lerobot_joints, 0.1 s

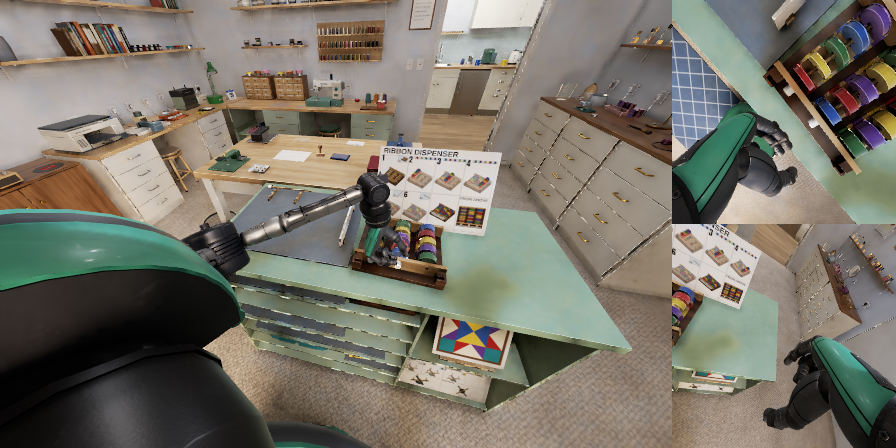R joints -22 130 34 112 98 -53 49, 518 -232 387, -1 0 -100, 100 2 -1, 46, tips 15 5 124, 15 89 126, 7 44 74, -10 40 66, -22 39 60. L joints 42 43 -41 99 64 -91 147, 521 160 142, 26 -73 -64, 21 -60 77, 23, tips 15 -28 124, 23 -66 125, 6 -66 125, -10 -41 66, -21 -39 60. Torso joints 376. Base. Head 36 38. Camera 107 50 595, 61 46 -64, 59 -81 -2
{"right_j1.pos": -21.9, "right_j2.pos": 130.3, "right_j3.pos": 33.7, "right_j4.pos": 111.8, "right_j5.pos": 97.8, "right_j6.pos": -52.8, "right_j7.pos": 49.4, "right_grip.pos": 48, "right_thumb_x.pos": 15.1, "right_thumb_y.pos": 4.8, "right_thumb_z.pos": 124.2, "right_index_x.pos": 14.6, "right_index_y.pos": 88.8, "right_index_z.pos": 125.6, "right_middle_x.pos": 6.6, "right_middle_y.pos": 43.7, "right_middle_z.pos": 74.2, "right_ring_x.pos": -9.9, "right_ring_y.pos": 40.0, "right_ring_z.pos": 65.6, "right_little_x.pos": -21.6, "right_little_y.pos": 38.8, "right_little_z.pos": 59.8, "left_j1.pos": 42.0, "left_j2.pos": 43.0, "left_j3.pos": -41.1, "left_j4.pos": 98.8, "left_j5.pos": 64.0, "left_j6.pos": -91.5, "left_j7.pos": 146.6, "left_grip.pos": 24, "left_thumb_x.pos": 14.8, "left_thumb_y.pos": -28.0, "left_thumb_z.pos": 123.9, "left_index_x.pos": 23.4, "left_index_y.pos": -66.2, "left_index_z.pos": 125.0, "left_middle_x.pos": 6.5, "left_middle_y.pos": -65.6, "left_middle_z.pos": 125.2, "left_ring_x.pos": -10.0, "left_ring_y.pos": -40.6, "left_ring_z.pos": 66.0, "left_little_x.pos": -21.3, "left_little_y.pos": -38.8, "left_little_z.pos": 59.9, "t1.pos": 375.5, "forward.pos": 0.0, "left.pos": 0.0, "turn_left.pos": 0.0, "pan.pos": 36.1, "tilt.pos": 38.3}

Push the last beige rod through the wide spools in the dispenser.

{"right_j1.pos": -21.8, "right_j2.pos": 130.8, "right_j3.pos": 34.0, "right_j4.pos": 112.2, "right_j5.pos": 97.8, "right_j6.pos": -52.9, "right_j7.pos": 50.0, "right_grip.pos": 49, "right_thumb_x.pos": 15.1, "right_thumb_y.pos": 4.8, "right_thumb_z.pos": 124.2, "right_index_x.pos": 14.6, "right_index_y.pos": 89.4, "right_index_z.pos": 125.6, "right_middle_x.pos": 6.6, "right_middle_y.pos": 43.8, "right_middle_z.pos": 73.6, "right_ring_x.pos": -9.9, "right_ring_y.pos": 39.9, "right_ring_z.pos": 65.7, "right_little_x.pos": -21.4, "right_little_y.pos": 38.9, "right_little_z.pos": 59.9, "left_j1.pos": 41.6, "left_j2.pos": 43.5, "left_j3.pos": -40.8, "left_j4.pos": 99.0, "left_j5.pos": 64.3, "left_j6.pos": -91.2, "left_j7.pos": 146.3, "left_grip.pos": 24, "left_thumb_x.pos": 14.9, "left_thumb_y.pos": -28.2, "left_thumb_z.pos": 123.9, "left_index_x.pos": 23.4, "left_index_y.pos": -66.1, "left_index_z.pos": 125.0, "left_middle_x.pos": 6.4, "left_middle_y.pos": -65.2, "left_middle_z.pos": 125.2, "left_ring_x.pos": -10.1, "left_ring_y.pos": -40.6, "left_ring_z.pos": 66.1, "left_little_x.pos": -21.0, "left_little_y.pos": -38.7, "left_little_z.pos": 59.8, "t1.pos": 375.5, "forward.pos": -3.1, "left.pos": 12.9, "turn_left.pos": -0.9, "pan.pos": 36.1, "tilt.pos": 38.3}
